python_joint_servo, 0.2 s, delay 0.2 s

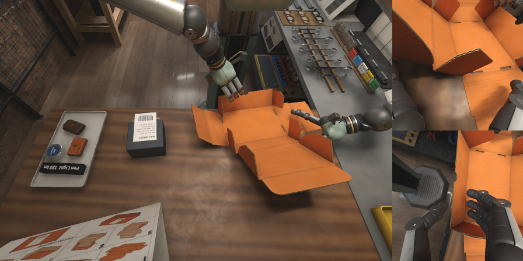R joints 93 57 -118 140 -42 -11 144, 326 -94 86, 1 49 -87, 95 28 17, 36, tips 0 -28 145, 23 26 147, 0 26 147, -23 26 147. L joints 50 49 -69 84 -56 31 112, 501 125 29, -10 -84 -54, -99 11 1, 126, tips 0 102 125, 23 -101 129, 0 -101 130, -23 -101 129. Torso joints 786. Base. Camera 814 -270 612, -52 4 -86, 6 100 2
right.servo_j([1.627, 0.991, -2.057, 2.443, -0.741, -0.199, 2.505])
right.gripper.move(0.036)
right.move_thumb(0.000, -0.028, 0.145)
right.move_index(0.023, 0.026, 0.147)
right.move_middle(0.000, 0.026, 0.147)
right.move_ring(-0.023, 0.026, 0.147)
left.servo_j([0.866, 0.860, -1.198, 1.465, -0.978, 0.534, 1.953])
left.gripper.move(0.126)
left.move_thumb(0.000, 0.102, 0.125)
left.move_index(0.023, -0.101, 0.129)
left.move_middle(0.000, -0.101, 0.130)
left.move_ring(-0.023, -0.101, 0.129)
torso.move(0.786)
base.move(0.000, 0.000, 0.000)

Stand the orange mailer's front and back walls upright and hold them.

right.servo_j([1.575, 0.975, -2.063, 2.429, -0.704, -0.254, 2.536])
left.servo_j([0.867, 0.859, -1.199, 1.464, -0.978, 0.533, 1.953])
left.move_thumb(0.000, 0.103, 0.125)
left.move_index(0.023, -0.102, 0.129)
left.move_middle(0.000, -0.102, 0.128)
left.move_ring(-0.023, -0.102, 0.128)
